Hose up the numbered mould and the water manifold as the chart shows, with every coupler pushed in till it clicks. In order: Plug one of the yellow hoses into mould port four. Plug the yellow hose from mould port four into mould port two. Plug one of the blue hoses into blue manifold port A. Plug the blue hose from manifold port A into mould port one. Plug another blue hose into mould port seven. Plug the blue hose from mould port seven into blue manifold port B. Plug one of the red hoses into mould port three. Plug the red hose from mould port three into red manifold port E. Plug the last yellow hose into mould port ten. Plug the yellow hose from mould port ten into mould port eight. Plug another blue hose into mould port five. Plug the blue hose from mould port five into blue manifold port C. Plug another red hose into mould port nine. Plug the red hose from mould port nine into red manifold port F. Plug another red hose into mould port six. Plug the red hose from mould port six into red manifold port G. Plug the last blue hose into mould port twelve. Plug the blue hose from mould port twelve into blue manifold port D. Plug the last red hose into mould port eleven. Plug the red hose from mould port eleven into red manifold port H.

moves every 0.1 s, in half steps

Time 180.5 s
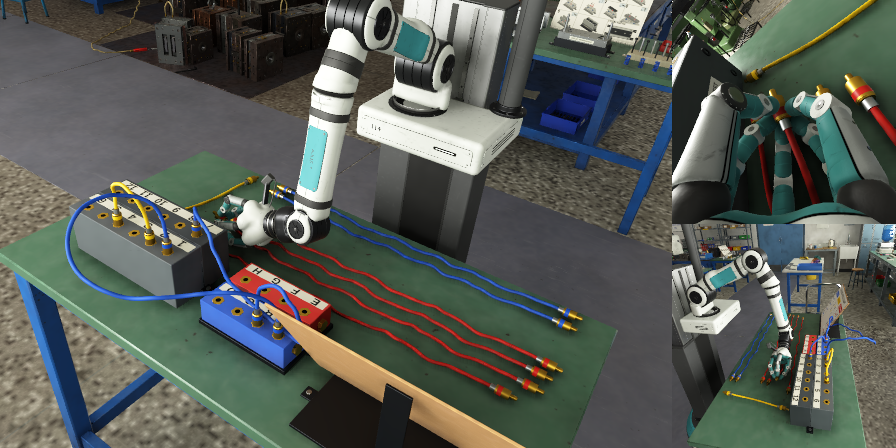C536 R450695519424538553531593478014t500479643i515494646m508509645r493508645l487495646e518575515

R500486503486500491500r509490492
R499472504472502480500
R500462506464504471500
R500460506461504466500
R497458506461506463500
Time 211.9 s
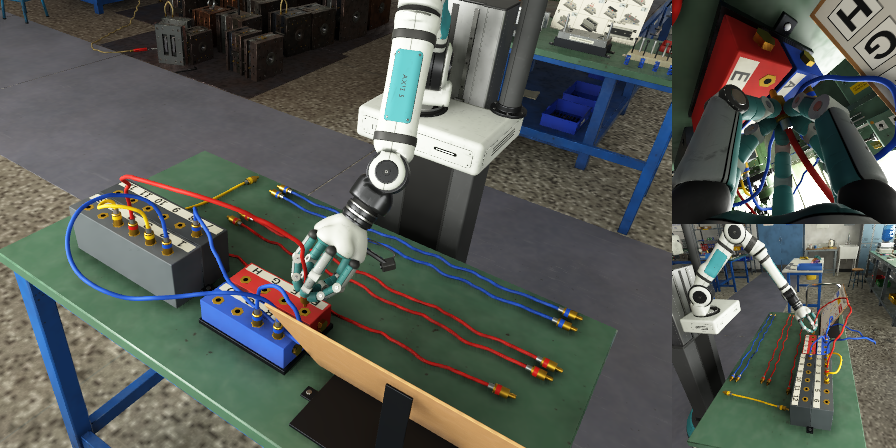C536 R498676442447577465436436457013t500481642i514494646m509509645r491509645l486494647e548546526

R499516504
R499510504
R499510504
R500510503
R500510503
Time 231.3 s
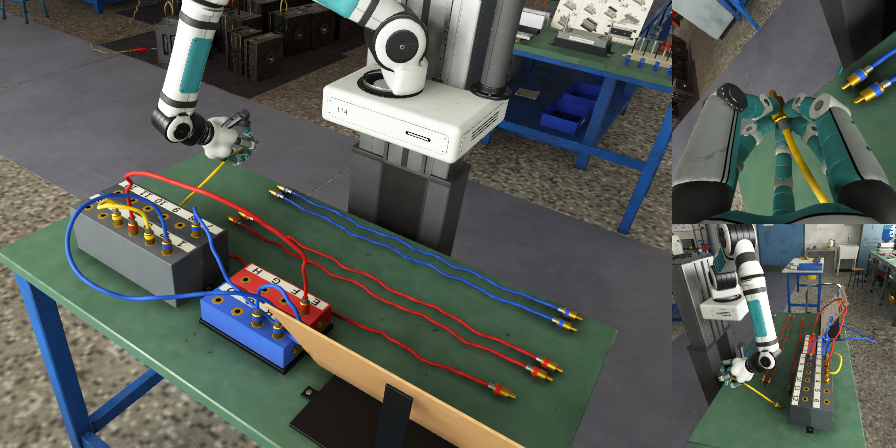C536 R455672575553555565458583464014t500479643i514494645m507509645r492509644l485494646e464549541

R488368473512510536500
R475396449521524550500
R464428432525538563500m491490492
R457454422523546567500
R457466422522550568500
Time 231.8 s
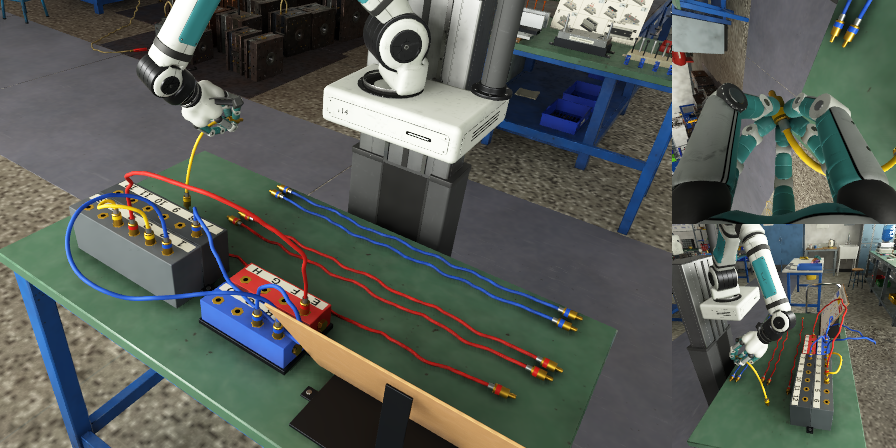C536 R446651558539567563415552497014t500479643i514495645m507509645r492509644l485494646e482528536

R457470422519552568500r506493495
R457470422516554568500
R456470423513556568500
R457472422512558567500
R457472422510560565500t500503499i486506492m491489492r507491494l516507491
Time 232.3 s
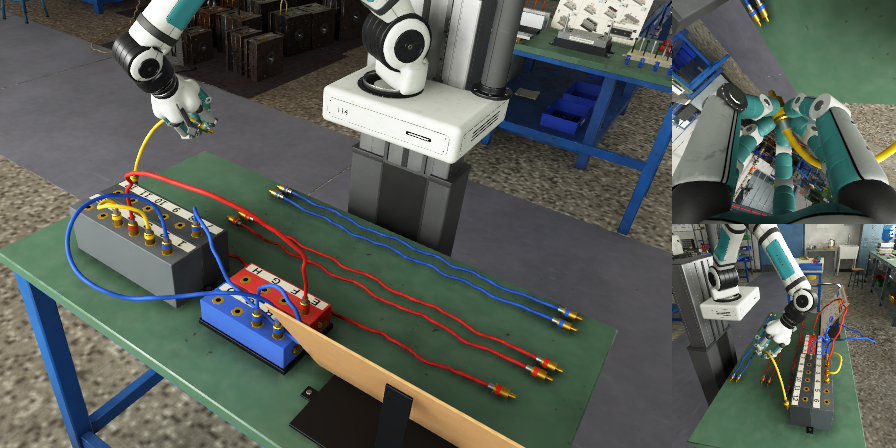C536 R433643536524578558413491549014t500479643i514495645m507509645r493510644l485494646e489524530

R457472422508560565500
R457470422503562564500
R457470422502562562500i485506492m491488492
R456472423501564561500t500503499l516507491
R457480422496566559500
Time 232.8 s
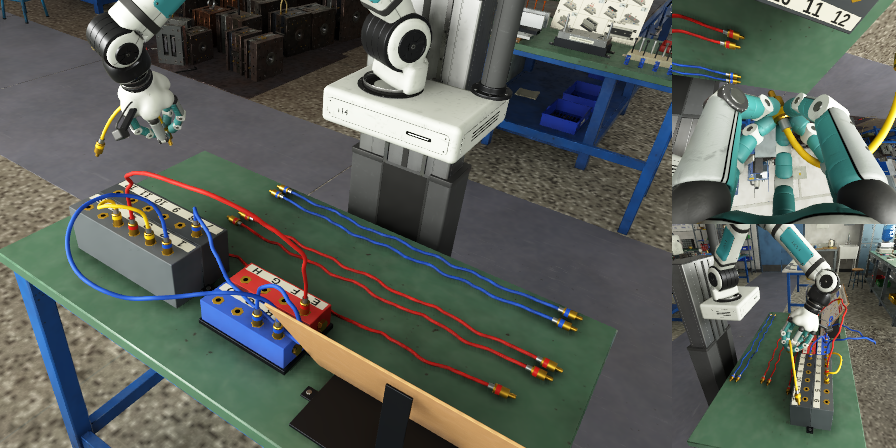C536 R420635514508586551472453584013t500480643i514494646m507508646r493509644l485494647e491524525

R459504426499568554500i485506491m490488491r507491494
R463532433502568542500l517507491
R474572456507554521500t500504499i484506491
R486596483510536502500r508490493l517507490
R497594500511522492500l518507490
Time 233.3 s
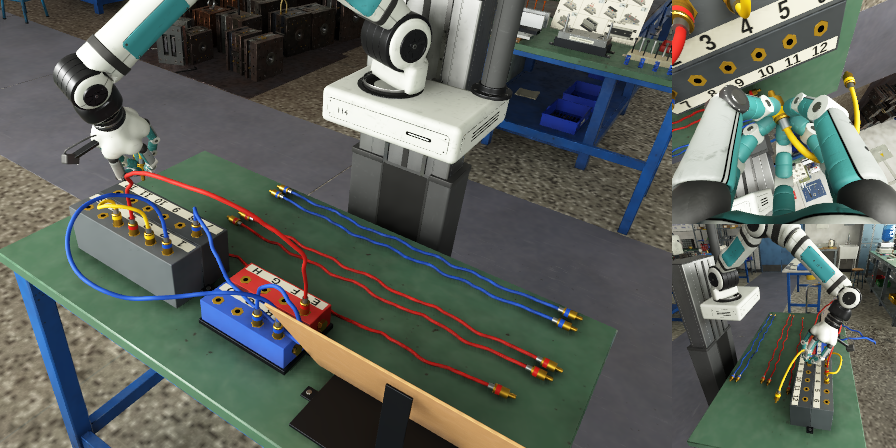C536 R413651501514584552525446581013t500480644i514494647m507508646r493509645l485494647e480538515

R501574504510514490500t500504498i484507490m489487491
R503540503
R503512503
Rl518507489
hold
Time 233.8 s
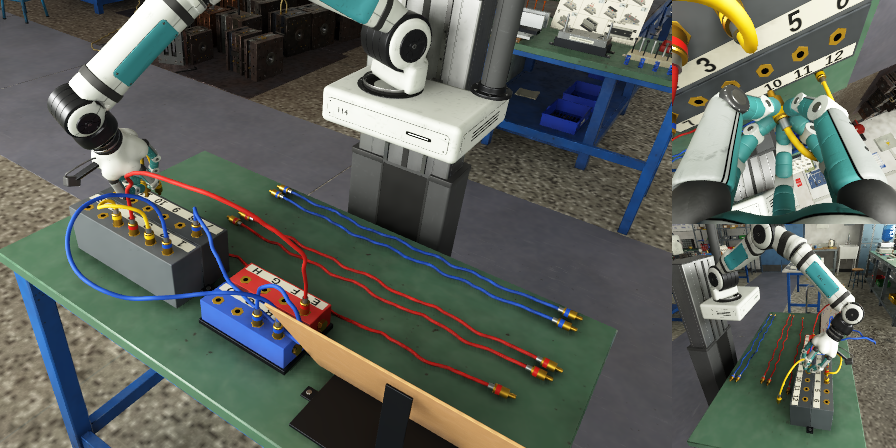C536 R413658502519582554526443578012t500480644i514494647m507508647r493509645l485494648e475548512

R501500501
hold
Ri483507490r508489492
hold
hold
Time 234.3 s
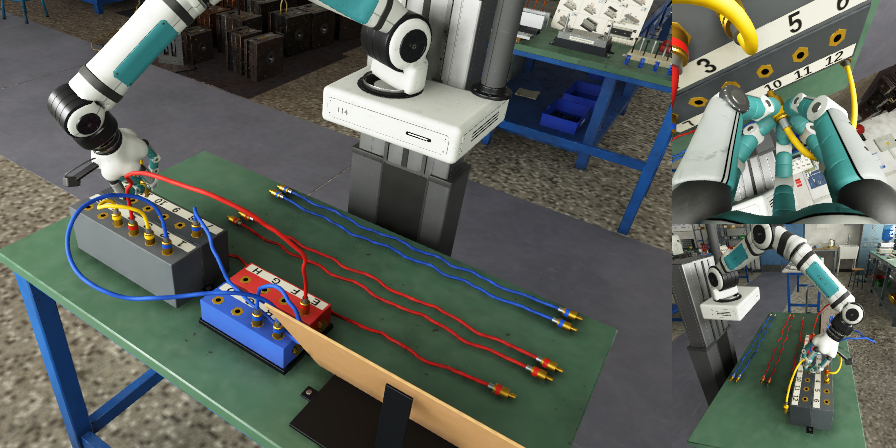C536 R413659502519582554526443578012t500480644i513494647m507508647r493509645l485494648e475548512

Rt500505498m489487490
Rl519507489
hold
hold
hold
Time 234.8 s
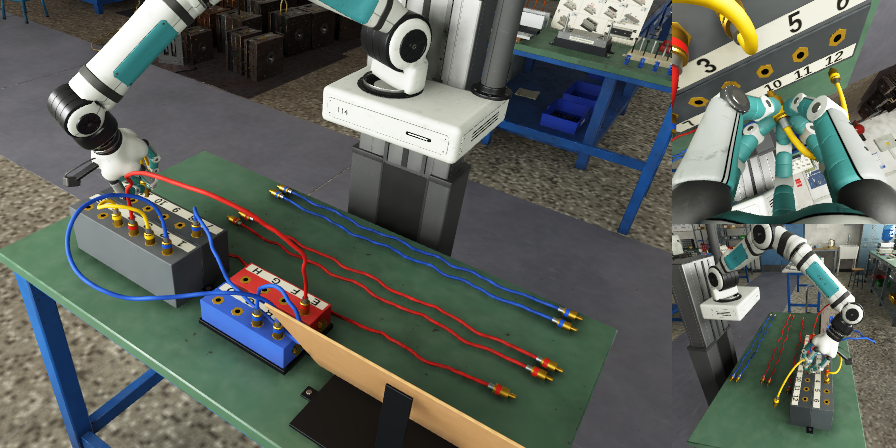C536 R413659502519582554526443578012t500481644i513494647m507508647r493509645l485494648e475548512

hold
hold
hold
hold
hold
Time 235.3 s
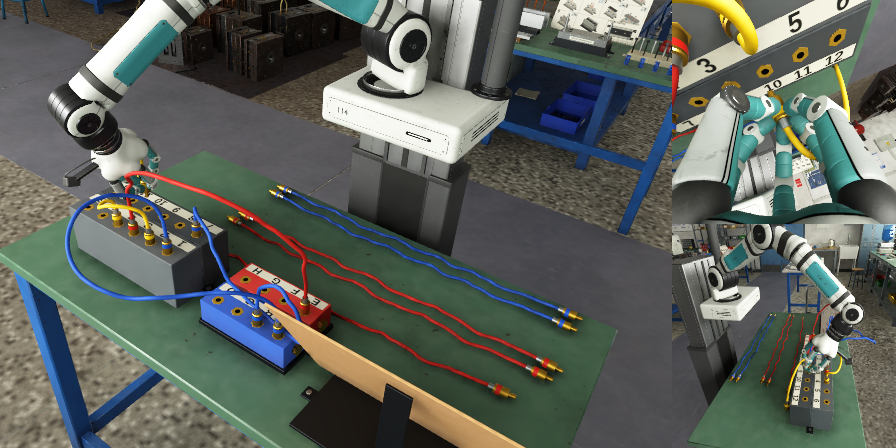C536 R413659502519582554526443578012t500481644i513494647m507508647r493509645l485494648e475548512

hold
hold
hold
hold
hold
